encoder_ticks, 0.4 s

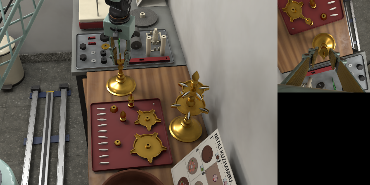R joints 40 46 95 0 39 165, 665 -529 171, 0 0 -100, 41 91 0, 42. Torso joints 220. Camera -563 -461 1283, 67 -9 -74, -11 -99 2
2500,2570,3133,2045,2489,3924,42,220

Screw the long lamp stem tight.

2501,2569,3135,2045,2486,3511,42,220
